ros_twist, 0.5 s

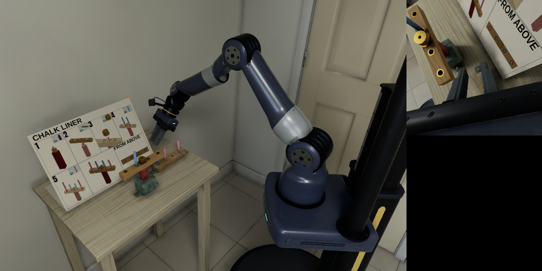R 600 -224 151, 47 37 -80, 61 -79 -1, 25. Base. Camera 333 759 813, 6 -84 -54, -100 -7 0

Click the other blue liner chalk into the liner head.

twist: {linear: {x: -0.004, y: -0.022, z: -0.069}, angular: {x: 0.00, y: 0.00, z: 0.00}}
gripper: {position: 0.025}
cmd_vel: {linear: {x: 0.000, y: 0.000}, angular: {z: 0.000}}
